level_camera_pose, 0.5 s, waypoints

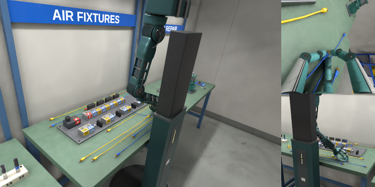R 255 711 1287, 51 56 65, 85 -42 -31, 15, tips 0 -15 153, 14 8 153, -14 8 152. Base. Camera 730, 5 41 91, 99 -12 0
R564678572551556565585458469015t500500500i500500500m500500500 B500500500

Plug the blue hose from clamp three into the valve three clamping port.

R563678572550556566586458470000t500511495i487492493m513493493
